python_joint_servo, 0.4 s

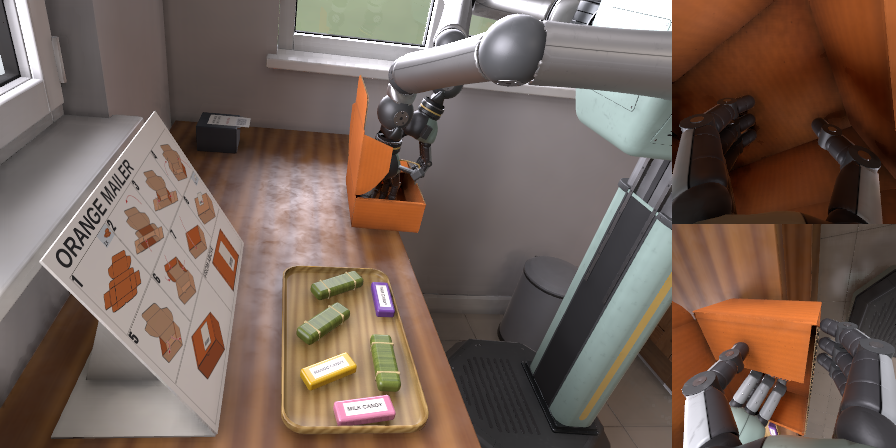R joints 97 45 -115 127 -63 -27 -17, 472 -182 875, 34 5 -94, -94 -6 -34, 82, tips 0 -51 145, 23 48 147, 0 49 147, -23 48 147. L joints 90 -2 -114 73 -64 5 44, 537 -58 821, 3 -5 -100, 54 84 -2, 66, tips 0 42 145, 23 -41 146, 0 -41 147, -23 -41 147. Torso joints 735. Base. Camera 701 893 1336, -7 -85 -52, -99 1 12
right.servo_j([1.688, 0.791, -2.013, 2.214, -1.100, -0.470, -0.297])
right.gripper.move(0.082)
right.move_thumb(0.000, -0.051, 0.145)
right.move_index(0.023, 0.048, 0.147)
right.move_middle(0.000, 0.049, 0.147)
right.move_ring(-0.023, 0.048, 0.147)
left.servo_j([1.566, -0.030, -1.983, 1.280, -1.120, 0.087, 0.767])
left.gripper.move(0.066)
left.move_thumb(0.000, 0.042, 0.145)
left.move_index(0.023, -0.041, 0.146)
left.move_middle(0.000, -0.041, 0.147)
left.move_ring(-0.023, -0.041, 0.147)
torso.move(0.735)
base.move(0.000, 0.000, 0.000)

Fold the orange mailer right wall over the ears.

right.servo_j([1.730, 0.858, -2.030, 2.219, -1.094, -0.281, -0.747])
right.gripper.move(0.080)
right.move_thumb(0.000, -0.050, 0.145)
right.move_middle(0.000, 0.048, 0.147)
right.move_ring(-0.023, 0.047, 0.147)
left.servo_j([1.551, -0.025, -1.991, 1.282, -1.101, 0.072, 0.763])
left.gripper.move(0.071)
left.move_thumb(0.000, 0.047, 0.146)
left.move_index(0.023, -0.049, 0.148)
torso.move(0.731)
